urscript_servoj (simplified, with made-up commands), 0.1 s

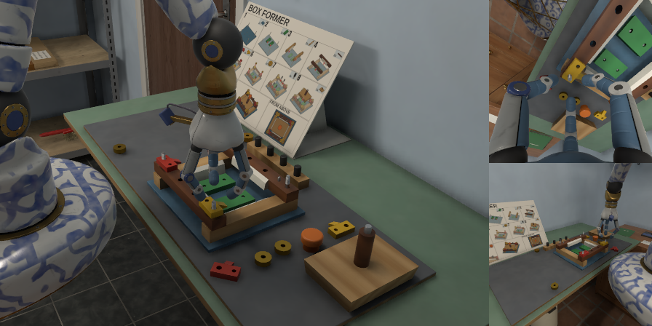R joints -30 20 -56 131 25 41 -49, 368 -110 125, -1 0 -100, 100 9 -1, 42, tips 0 -30 147, 25 14 147, -24 15 147. Torso joints 580. Base. Camera 1 -744 609, 48 71 -51, 84 -54 3
servoj([-0.5317, 0.3471, -0.9777, 2.2849, 0.4390, 0.7157, -0.8527])
rq_move(179)
set_thumb([0.000, -0.030, 0.147])
set_index([0.025, 0.014, 0.147])
set_middle([-0.024, 0.015, 0.147])
set_torso([0.580])
set_base([0.000, 0.000, 0.0000])

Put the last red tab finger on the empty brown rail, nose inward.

servoj([-0.4045, 0.3189, -0.9318, 2.2737, 0.3829, 0.7186, -1.1092])
rq_move(172)
set_thumb([0.000, -0.032, 0.146])
set_index([0.027, 0.016, 0.146])
set_middle([-0.026, 0.016, 0.147])
